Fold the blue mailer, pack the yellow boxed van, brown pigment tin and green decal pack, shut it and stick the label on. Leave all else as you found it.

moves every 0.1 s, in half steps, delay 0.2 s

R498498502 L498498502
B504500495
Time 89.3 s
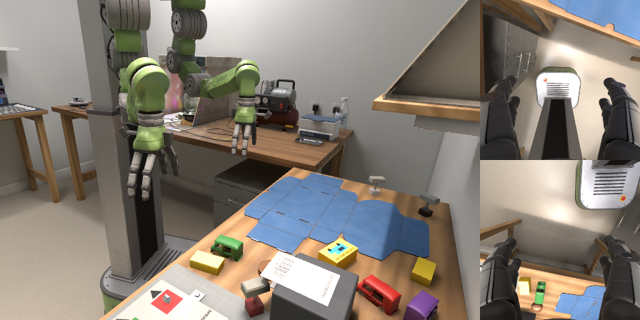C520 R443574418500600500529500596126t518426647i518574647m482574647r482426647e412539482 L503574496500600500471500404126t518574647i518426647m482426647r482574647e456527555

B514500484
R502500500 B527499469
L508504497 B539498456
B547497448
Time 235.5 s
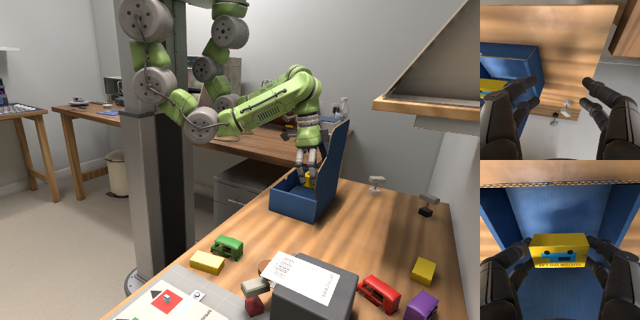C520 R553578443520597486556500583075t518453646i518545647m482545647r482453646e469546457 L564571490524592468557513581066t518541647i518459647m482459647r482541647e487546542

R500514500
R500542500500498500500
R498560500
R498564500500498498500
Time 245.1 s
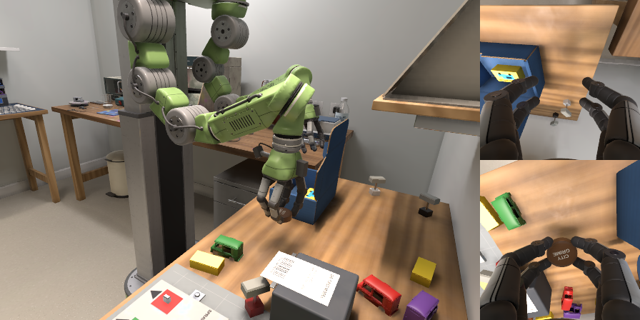C520 R521579393499600499573501568025t519483646i518524645m482527646r482478645e462541437 L564571490524592468557513581066t518541647i518459647m482459647r482541647e487546542

R529492600502488500500t500509496i501493498m501488497r501505498
R531492600502486500500t500511496i501491498m501486496r501507498
R531494596502488500500t499509497i501494499m501489497r501504499
R531498592502490500500t499507498i501496499m501490498r501502500
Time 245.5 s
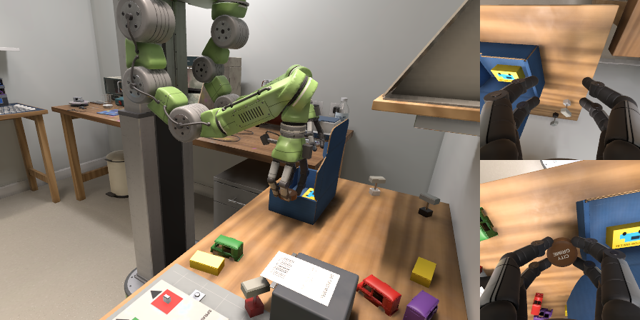C520 R528577415499600499566501575025t519483646i518524645m482527646r482479645e462541445 L564571490524592468557513581066t518541647i518459647m482459647r482541647e487546542

R532502588502490500500t499509497i501493498m501489497r501504499
R534502582500490500500t499508497i501495499m501491498r501503499
R534504580500492498500i501495499m501491498r501503499
R534506580502492498500t500509496i501494498m501489497r501505498
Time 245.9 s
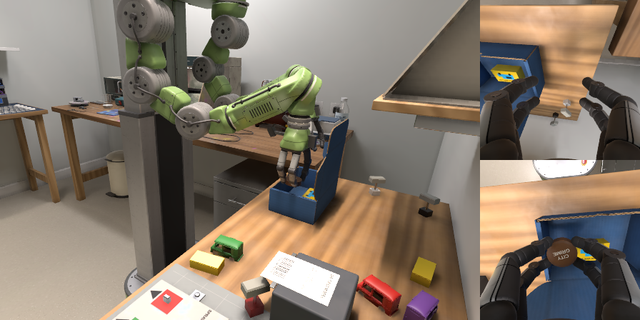C520 R536577435499600499559501580026t519483646i518525646m482527646r482478645e465541451 L564571490524592468557513581066t518541647i518459647m482459647r482541647e487546542

R527504562502494500500t500508497i501495499m501490498r501503499
R512500529t500509497i501493498m501488497r501504499
Rt499507498i501495499m501490498r501503500
Ri501496499m501491498r501502500e484466501
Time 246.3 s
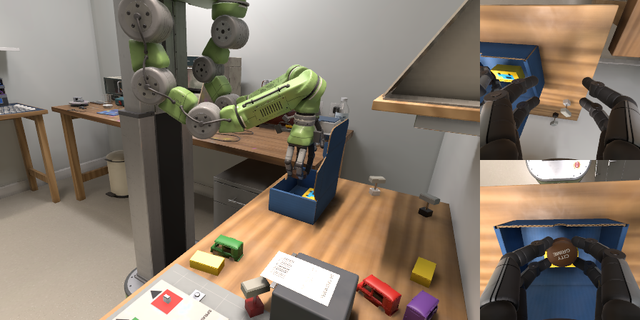C520 R543579450499600499555501583026t519483646i518525646m482527646r482478645e471542456 L564571490524592468557513581066t518541647i518459647m482459647r482541647e487546542

Ri501496499m501491498r501502499e484466501
Ri501496499m501491498r501503499
Ri501496499m501491498r501503499
R496498498i501496499m501491498r501502499
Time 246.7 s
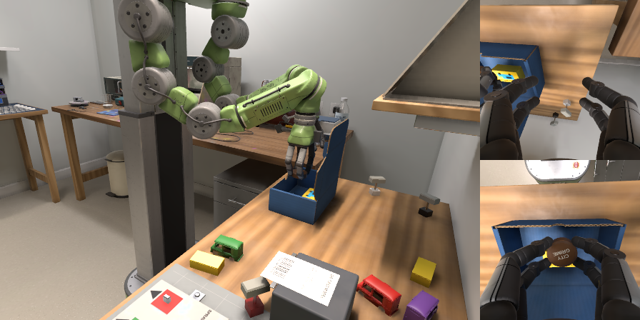C520 R543578450499600500555501583026t519483646i518525646m482527646r482478645e471542457 L564571490524592468557513581066t518541647i518459647m482459647r482541647e487546542

Ri501496499m501491498r501502499
Ri501496499m501491498r501502499
Ri501496499m501491498r501503499
Ri501496499m501491498r501503500
R498504500i501496499m501491498r501503500
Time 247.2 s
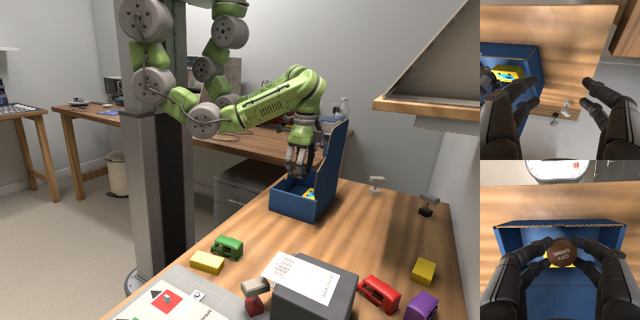C520 R543578450499600500555501583026t519483646i518525646m482527646r482478645e471542456 L564571490524592468557513581066t518541647i518459647m482459647r482541647e487546542

R498532500i501496499m501491498r501502500
R498560500500500498500t499508497i501496499m501491498r501503499e486528501
R500572500i502496499m502491498r501503499
R498570500t499509497i502495499m502489498r501504499
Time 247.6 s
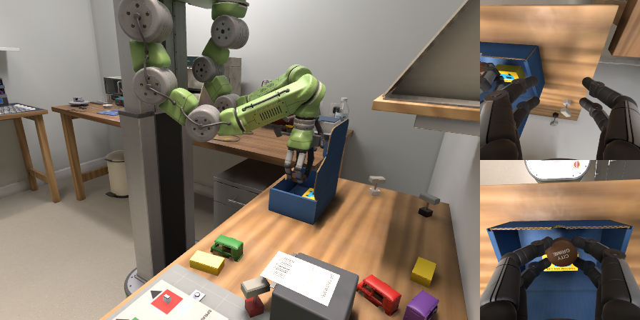C520 R543584450499600500555501583026t518483646i518525646m482527646r482478645e471544456 L564571490524592468557513581066t518541647i518459647m482459647r482541647e487546542

R498552500t500510496i502493498m502487497r501506498
R498532500502500498500t500511496i502491498m502485496r501507498
R498516500i502491498m502485496r501507498
Rt499507497i502497499m502491497r502502499
